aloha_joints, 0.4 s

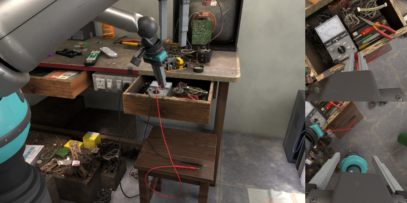R joints 120 5 -104 58 -59 97 -129, 462 12 960, 0 0 -100, 0 -100 0, 80. L joints 100 37 -113 86 80 -68 73, 536 192 748, 31 12 -94, 35 -94 -1, 9. Torso joints 56. Camera 112 -522 1108, 42 78 -47, 88 -48 -2
[1.749, 0.644, -1.968, 1.507, 1.397, -1.185, 1.274, 0.11, 2.099, 0.090, -1.818, 1.008, -1.026, 1.697, -2.254, 1.00, 0.056]

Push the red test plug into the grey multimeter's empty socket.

[1.715, 0.635, -1.966, 1.435, 1.391, -1.154, 1.224, 0.00, 2.099, 0.090, -1.818, 1.008, -1.026, 1.697, -2.254, 1.00, 0.057]
